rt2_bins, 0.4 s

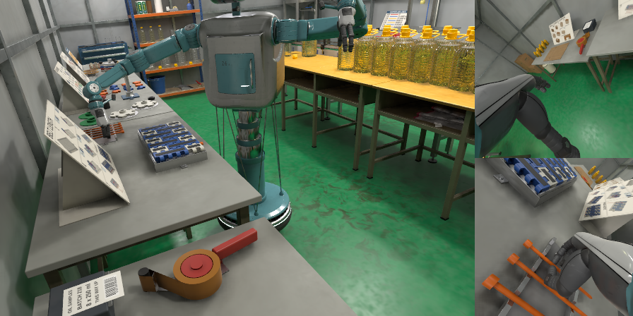R 525 -497 855, -12 -13 -98, 69 70 -18, 0, tips 17 35 106, 19 55 108, 6 44 73. L 304 500 1189, 0 0 -100, -97 -25 0, 96, tips 15 26 116, 21 -120 116, 4 -119 117. Base. Camera 1589 582 1365, -83 -35 -43, -35 93 -8

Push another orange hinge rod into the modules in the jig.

0 128 128 128 128 128 128 255 128 129 128 128 127 128 128 128 126 128 128 128 128 128 128 0 128 128 128 128 128 128 128 128 128 128 128 128
